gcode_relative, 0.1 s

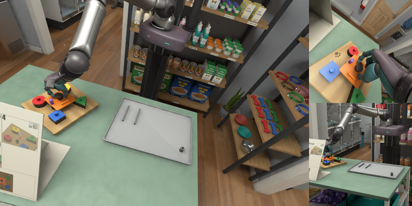R 662 -215 79, 0 0 -100, 5 -100 0, 18, tips 5 24 124, 26 70 125, 6 44 69, -10 41 61, -21 41 55. Base. Camera 997 253 633, -69 -11 -72, -36 91 21

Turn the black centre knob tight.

G91 G1 X0.0 Y0.0 Z0.0 A0.0 B0.0 C0.0 S5.9
M100 (thumb) 0.6 2.3 0.1
M100 (index) -0.7 -2.0 0.1
M100 (middle) 0.0 0.0 1.2
